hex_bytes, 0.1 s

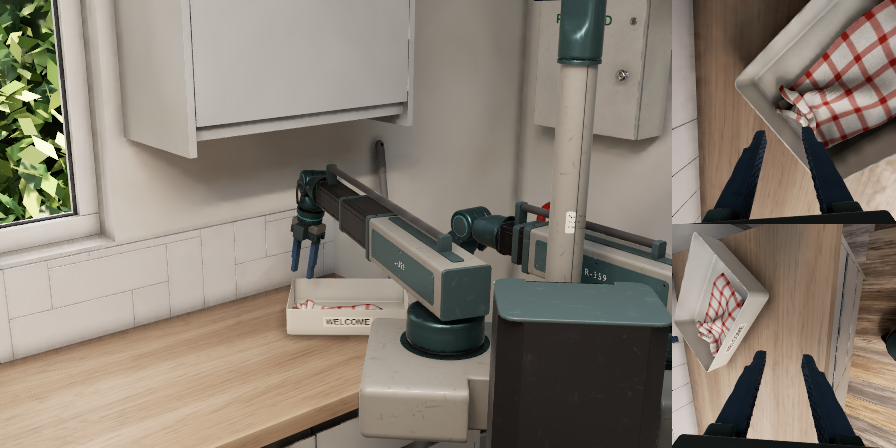R 200 671 1707, -30 85 44, 46 53 -71, 40. L -89 704 1989, -15 98 12, 78 19 -59, 40. Camera 1742, 0 28 96, 100 0 0

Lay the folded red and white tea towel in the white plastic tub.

8008008008008008007FE7FA80B7FC807827727808
